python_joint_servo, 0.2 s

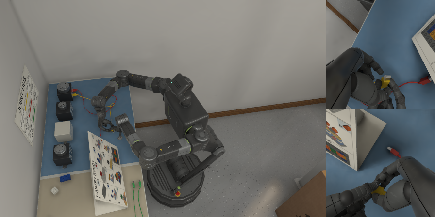R joints 79 50 -67 96 -85 89 -120, 449 -180 111, -57 41 -71, 78 1 -63, 11, tips 15 31 124, 24 57 126, 6 58 125, -10 43 56, -22 42 51. L joints 101 4 -95 91 -83 62 62, 436 -164 117, 57 -55 -61, 70 -6 71, 18, tips 15 -24 124, 16 -70 125, 7 -43 74, -10 -40 65, -22 -39 59. Torso joints 278. Base. Camera 606 848 1652, -28 -54 -79, -90 43 3
right.servo_j([1.375, 0.869, -1.169, 1.675, -1.476, 1.550, -2.099])
right.gripper.move(0.011)
right.move_thumb(0.015, 0.031, 0.124)
right.move_index(0.024, 0.057, 0.126)
right.move_middle(0.006, 0.058, 0.125)
right.move_ring(-0.010, 0.043, 0.056)
right.move_little(-0.022, 0.042, 0.051)
left.servo_j([1.758, 0.069, -1.656, 1.585, -1.446, 1.075, 1.079])
left.gripper.move(0.018)
left.move_thumb(0.015, -0.024, 0.124)
left.move_index(0.016, -0.070, 0.125)
left.move_middle(0.007, -0.043, 0.074)
left.move_ring(-0.010, -0.040, 0.065)
left.move_little(-0.022, -0.039, 0.059)
torso.move(0.278)
base.move(0.000, 0.000, 0.000)

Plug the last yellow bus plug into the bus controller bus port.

right.gripper.move(0.000)
right.move_thumb(0.017, 0.045, 0.120)
right.move_index(0.022, 0.048, 0.123)
right.move_middle(0.006, 0.051, 0.122)
right.move_ring(-0.011, 0.043, 0.056)
right.move_little(-0.021, 0.041, 0.051)
left.servo_j([1.760, 0.073, -1.655, 1.593, -1.446, 1.075, 1.083])
left.move_index(0.015, -0.070, 0.125)
left.move_ring(-0.010, -0.040, 0.066)
left.move_little(-0.021, -0.040, 0.058)
